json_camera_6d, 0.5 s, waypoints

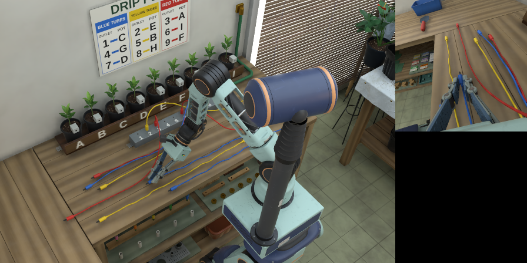R -171 180 1790, -58 77 25, -59 -61 53, 12. Base. Camera 1486, 4 -68 -73
{"arm": {"position": [-0.171, 0.180, 1.790], "rotation": [-0.561, -0.158, -0.812, -0.590, -0.612, 0.527], "gripper": 0.012}, "base": [0.000, 0.000, 0.000]}

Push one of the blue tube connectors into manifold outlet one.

{"arm": {"position": [-0.163, 0.116, 1.738], "rotation": [-0.657, 0.153, -0.738, -0.649, -0.613, 0.451], "gripper": 0.000}, "base": [0.000, 0.000, 0.000]}
